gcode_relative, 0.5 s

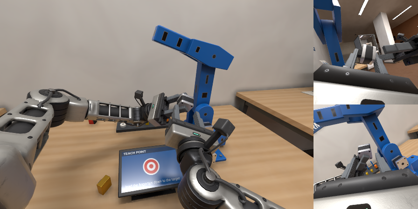R 454 186 250, 85 51 15, 53 -78 -35, 55. L 496 215 260, 12 -88 47, -82 -35 -45, 44. Base. Head 35 25. Camera 116 53 442, 74 52 -42, 57 -82 0

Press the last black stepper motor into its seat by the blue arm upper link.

T1 G91 G1 X36.3 Y21.6 Z7.9 A0.2 B0.7 C0.0 S54.7
T2 G91 G1 X0.0 Y0.0 Z0.0 A0.0 B0.0 C0.0 S31.9
